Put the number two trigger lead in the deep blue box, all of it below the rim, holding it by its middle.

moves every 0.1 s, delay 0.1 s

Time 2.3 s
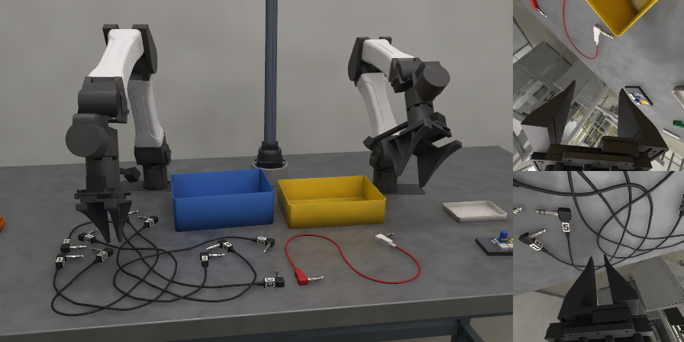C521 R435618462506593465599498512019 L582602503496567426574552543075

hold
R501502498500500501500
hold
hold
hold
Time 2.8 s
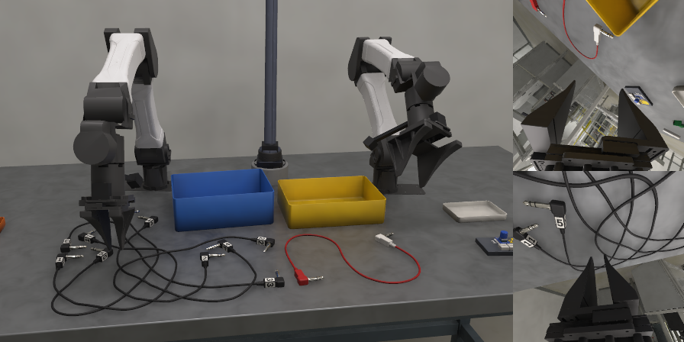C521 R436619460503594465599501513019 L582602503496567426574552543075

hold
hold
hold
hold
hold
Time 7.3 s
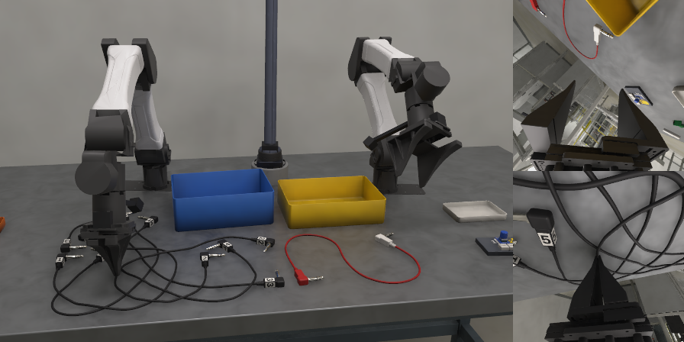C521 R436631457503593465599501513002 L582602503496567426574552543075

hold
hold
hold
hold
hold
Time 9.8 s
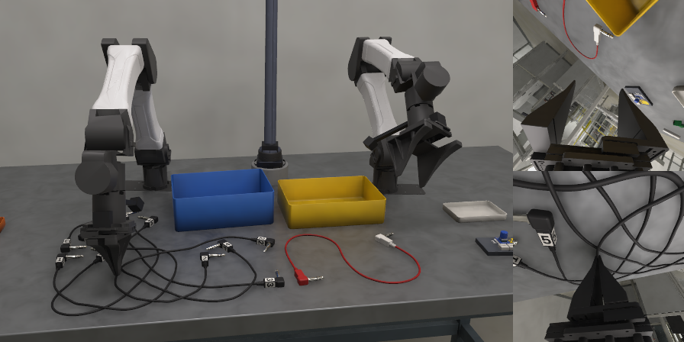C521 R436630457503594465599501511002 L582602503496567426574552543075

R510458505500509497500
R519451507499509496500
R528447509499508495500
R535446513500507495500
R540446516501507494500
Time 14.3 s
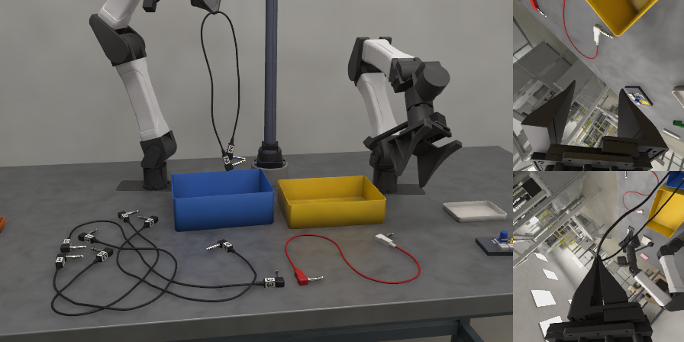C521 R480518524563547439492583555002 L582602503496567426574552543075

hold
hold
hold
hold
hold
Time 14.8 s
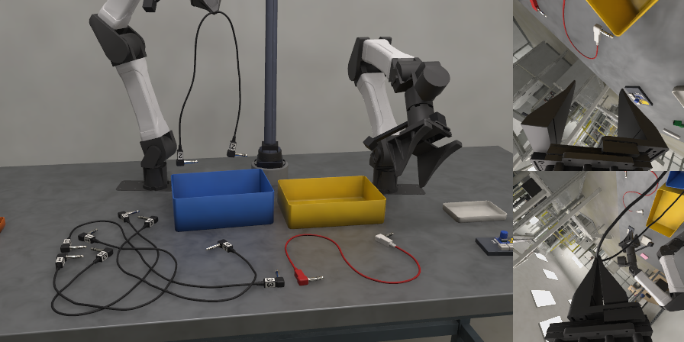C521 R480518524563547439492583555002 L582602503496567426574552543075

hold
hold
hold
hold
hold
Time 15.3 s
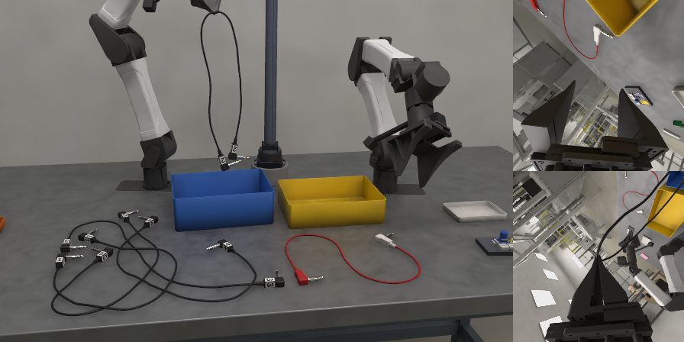C521 R480518524563547439492583555002 L582602503496567426574552543075

hold
hold
hold
hold
hold
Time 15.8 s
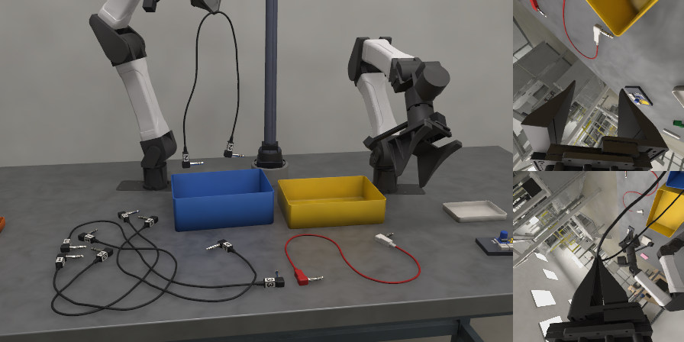C521 R480518524563547439492583555002 L582602503496567426574552543075

hold
hold
R500506497501501501500
R501515494504502503500
R505530489507502505500
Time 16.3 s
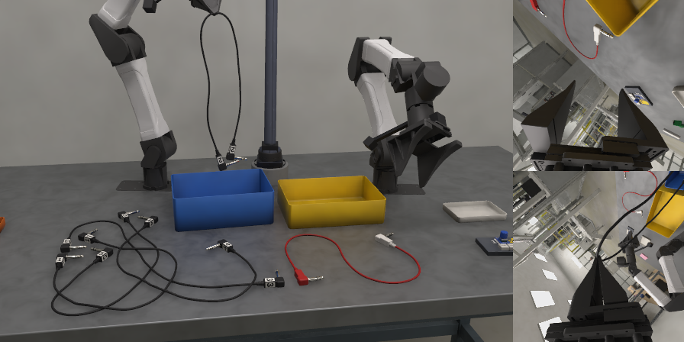C521 R480519524562548439491582556002 L582602503496567426574552543075

R508543483510503507500
R510552479511504509500
R508554475511504511500
R497546466506504513500
R483535456501505514500
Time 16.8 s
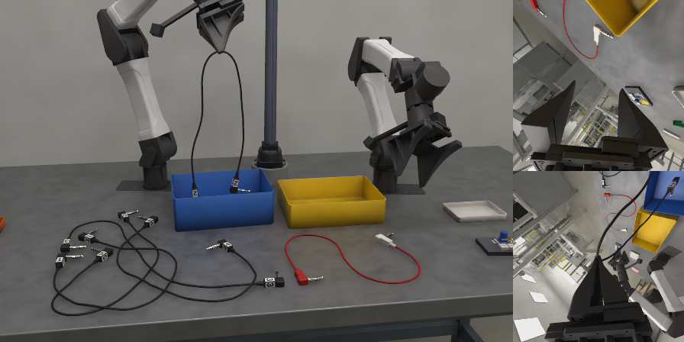C521 R483539516551565444483571568002 L582602503496567426574552543075

R469519450495506514500
R459505450493508513500
R449497459494513508500
R444497472498519502500
R449505494502523496500
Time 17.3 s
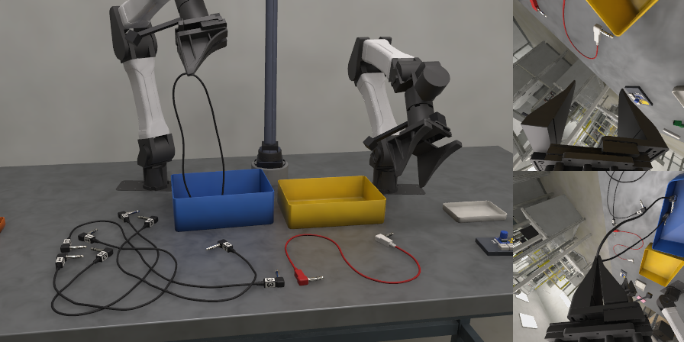C521 R467545497529570435481571568002 L582602503496567426574552543075

R461514515507522490500
R483523535511517487500
R504528547513510485500
R519532553515505485500
R527534554516503485500
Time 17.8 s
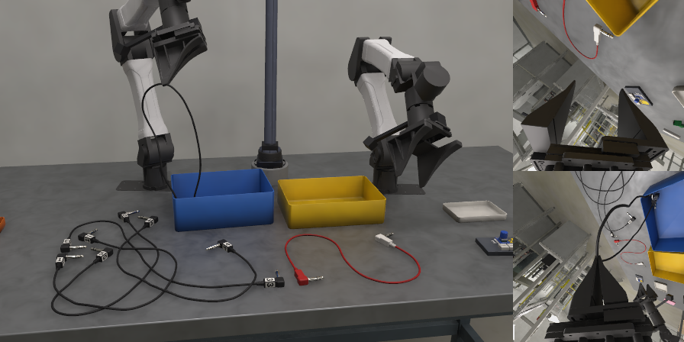C521 R457553507524574438509562578002 L582602503496567426574552543075

R529535554518503485500
R529536554521505486500
R528538553523507486500
R528540550525510487500
R528545543527514488500
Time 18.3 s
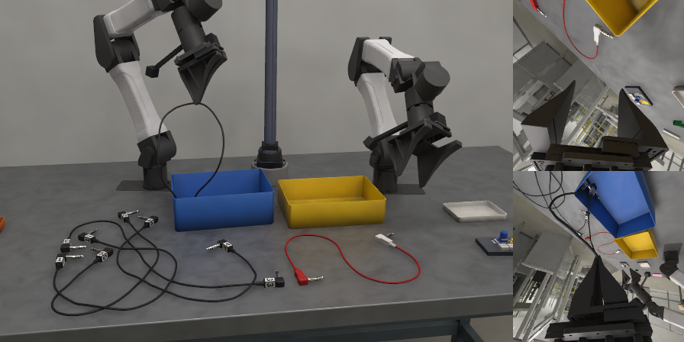C521 R470568529538583459526533591002 L582602503496567426574552543075

R528548534529518489500
R527553522529522491500
R526556511528524492500
R524560500526527494500
R524560492524529495500
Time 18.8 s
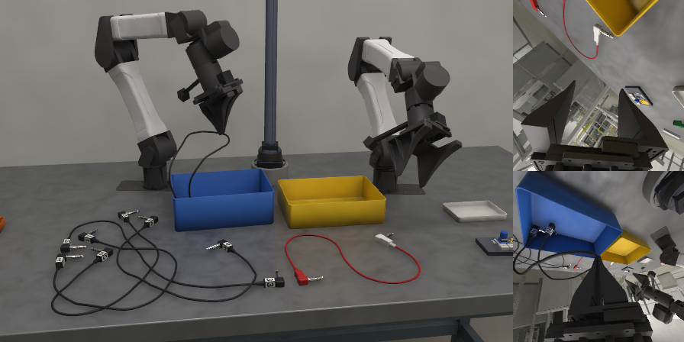C521 R482590540542589482555490583002 L582602503496567426574552543075

R528559485522530496500
R531556479520531496500
R531549477517533496500
R527542478516534497500
R520532484516535497500
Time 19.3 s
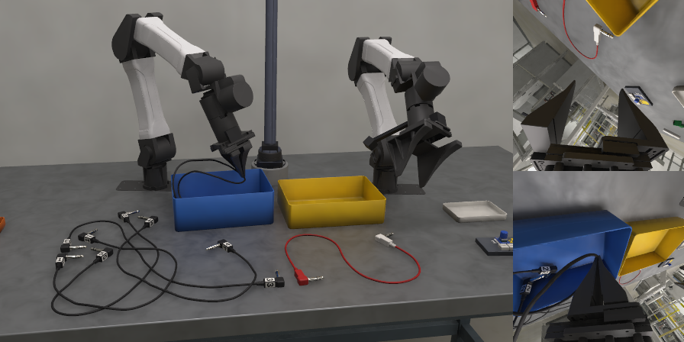C521 R495613533542590489584466543002 L582602503496567426574552543075

R512525489516535498500
R505518495516535498500
R501515498516536499500
R499513499515536500500
R497512498513536501500
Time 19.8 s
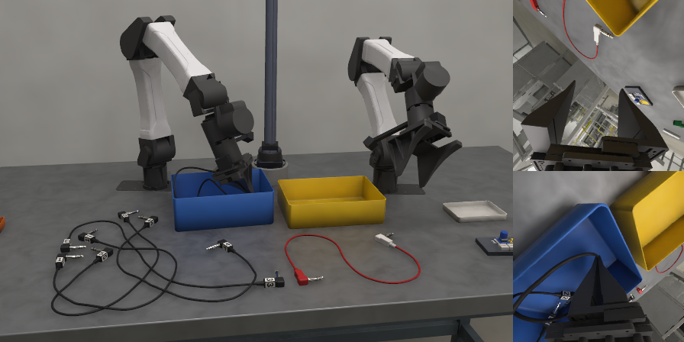C521 R499622529539591488590460487002 L582602503496567426574552543075

R494511495509537503500
R492510492505537506500
R488508487498535511500
R487506485493530514500
R487504487492523514500
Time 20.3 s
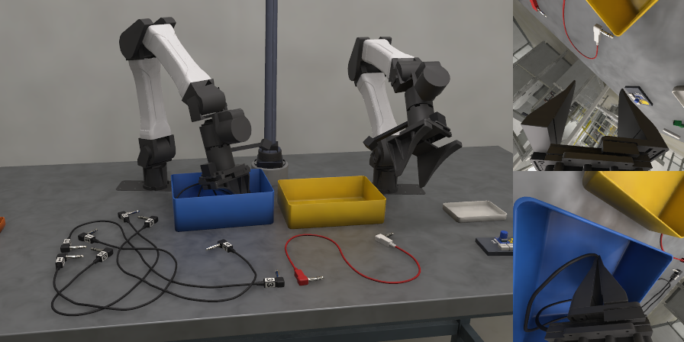C521 R496626526522595479573469439002 L582602503496567426574552543075

R491501490493516510500
R496500493
R499500497498504503500
hold
hold
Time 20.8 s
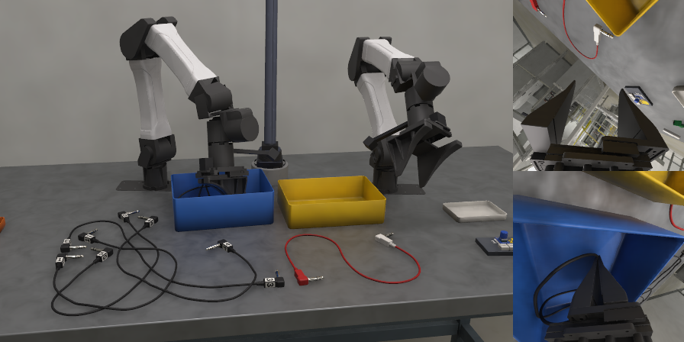C521 R493627522506595469564472428002 L582602503496567426574552543075

R500499500500500500500
hold
hold
hold
hold
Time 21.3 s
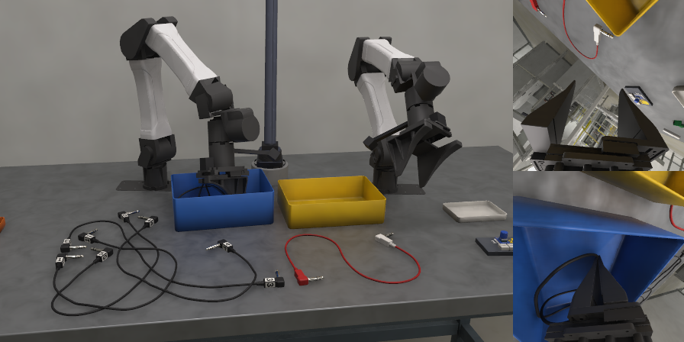C521 R493627522506595469564472428002 L582602503496567426574552543075

hold
hold
hold
hold
hold
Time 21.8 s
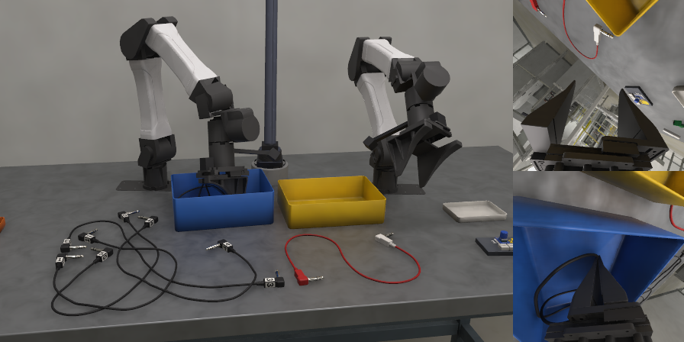C521 R493627522506595469564472428002 L582602503496567426574552543075

hold
hold
hold
hold
hold
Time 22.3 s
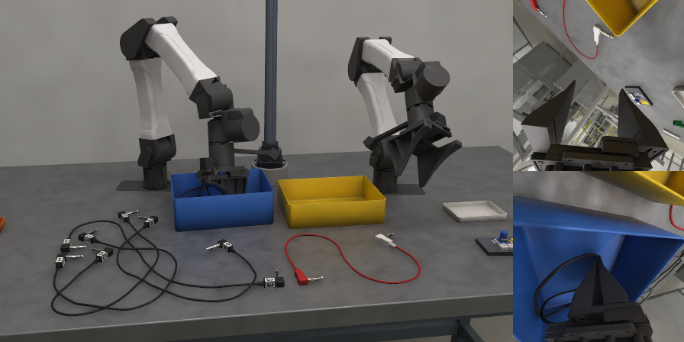C521 R493627522506595469564472428002 L582602503496567426574552543075

hold
hold
hold
hold
hold
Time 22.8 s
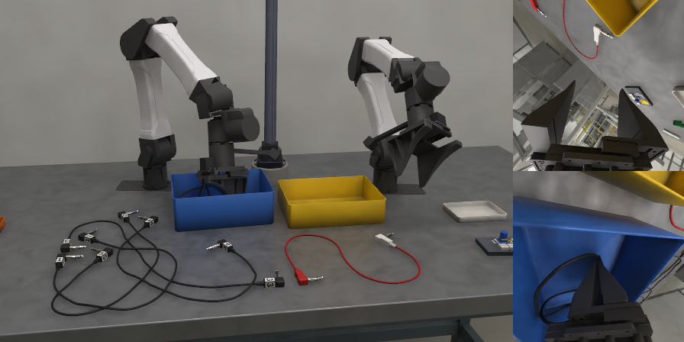C521 R493627522506595469564472428002 L582602503496567426574552543075

hold
hold
R500499500500500500539
hold
hold
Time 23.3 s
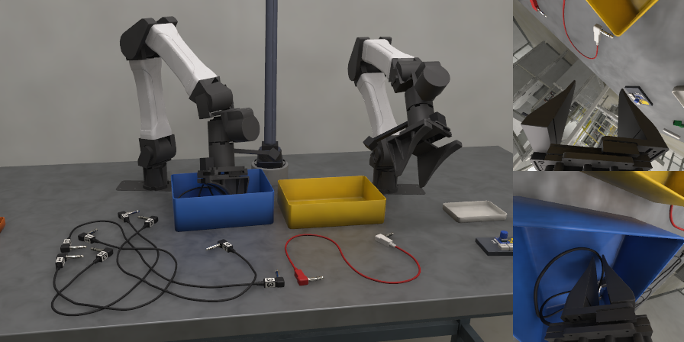C521 R493627522506595469564472428025 L582602503496567426574552543075

hold
R500498500
R500490500
R500479501
R500464501
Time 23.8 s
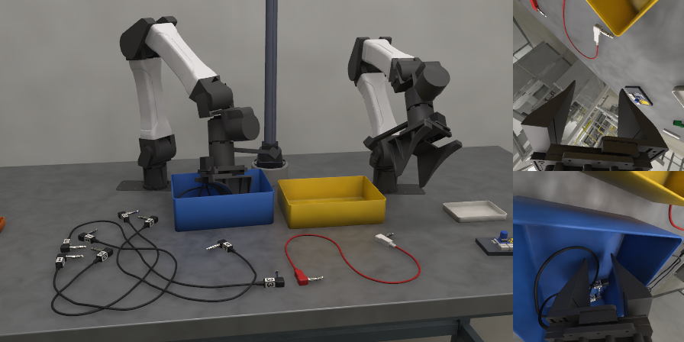C521 R493626522506595469564473428041 L582602503496567426574552543075

R499453501500500498507
R495446506502499495500
R490442512504498491509
R483442516505498487500
R480447517505498485504
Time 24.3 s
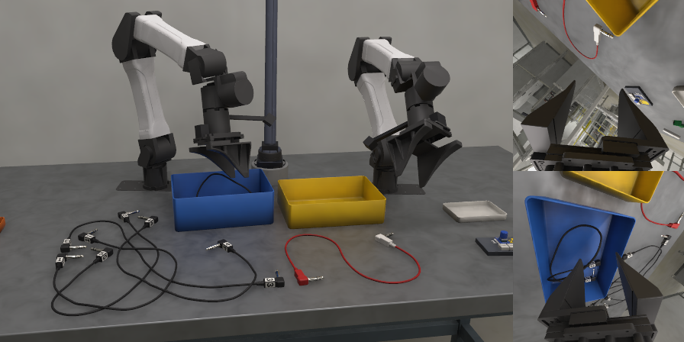C521 R491605525513595472563470428057 L582602503496567426574552543075

R483459515505498486500
R488471512504499490500
R493483507502499494500
hold
hold
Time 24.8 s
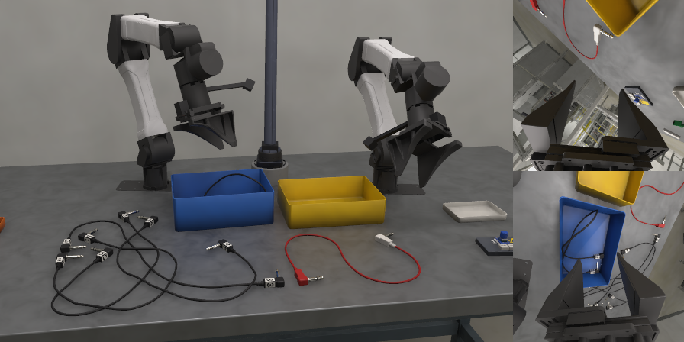C521 R485591530528593478559465428061 L582602503496567426574552543075

hold
hold
hold
hold
hold
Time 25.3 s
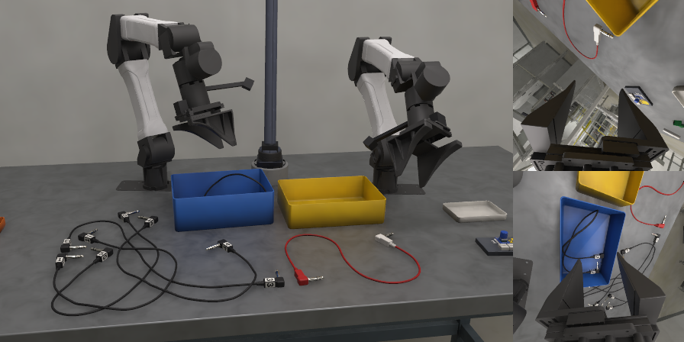C521 R485591530528593478559464428061 L582602503496567426574552543075

hold
hold
hold
hold
hold
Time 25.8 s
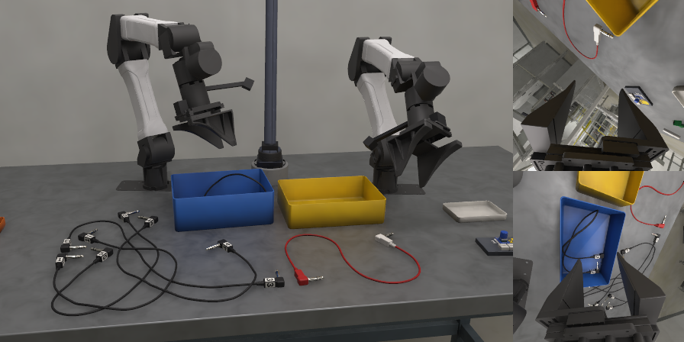C521 R485591530528593478559464428061 L582602503496567426574552543075

hold
hold
hold
hold
hold
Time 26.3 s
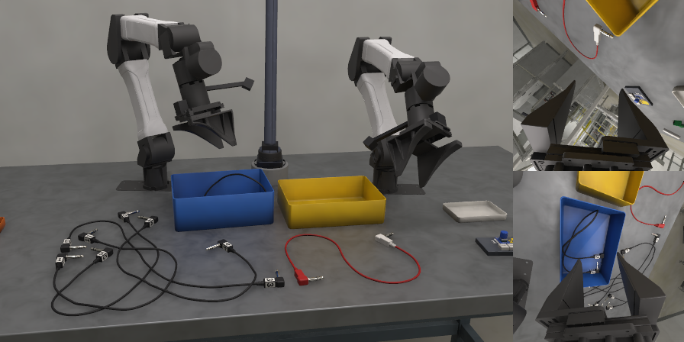C521 R485591530528593478559464428061 L582602503496567426574552543075

hold
hold
hold
hold
hold
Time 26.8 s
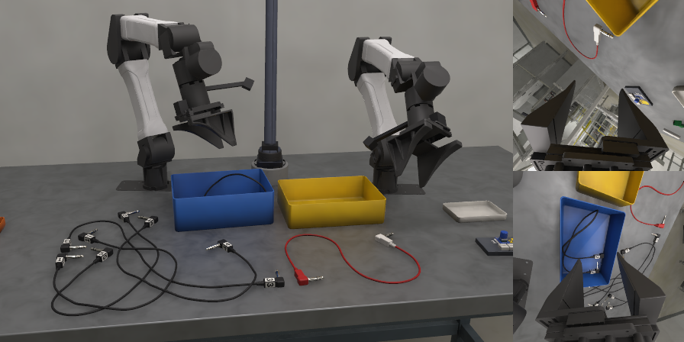C521 R485591530528593477559464428061 L582602503496567426574552543075

hold
hold
hold
R502501504501496498494
R506506509502491497477
